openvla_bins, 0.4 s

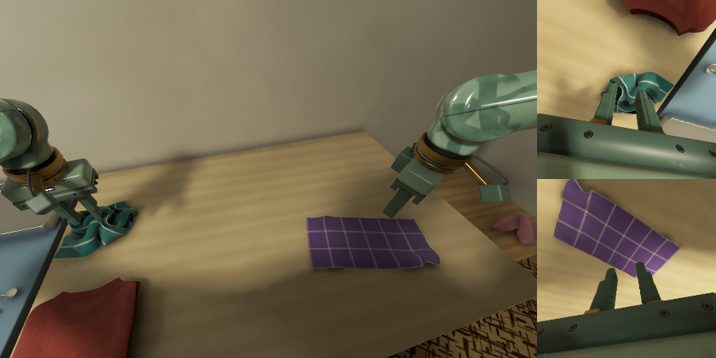R 247 51 449, -10 67 73, -72 46 -52, 28. L -368 73 464, -4 68 74, -92 26 -28, 27. Base. Head 0 42. Camera 1281, 0 -74 -67

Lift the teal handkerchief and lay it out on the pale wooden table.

128 128 128 128 128 128 65 87 140 140 127 96 99 63 128 128 128 128 128
